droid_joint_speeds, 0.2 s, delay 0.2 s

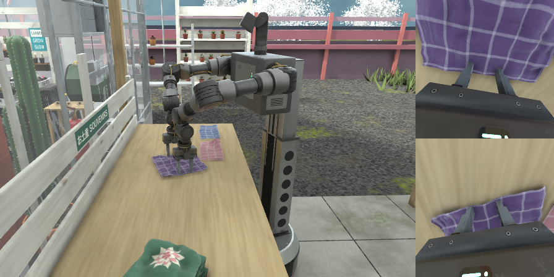R joints 87 11 -122 92 -58 -4 82, 493 -112 814, 0 0 -100, -100 0 0, 50. L joints 88 10 -123 92 -57 -3 -98, 493 107 815, 0 0 -100, -100 0 0, 50. Torso joints 774. Base. Camera 854 1376 1486, -33 -87 -36, -94 35 0

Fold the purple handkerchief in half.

[-0.02, -0.01, -0.01, -0.05, 0.01, 0.01, -0.03, 0.55, -0.03, -0.01, -0.01, -0.05, 0.02, 0.00, -0.03, 0.55, -0.001, 0.000, 0.000, 0.00]
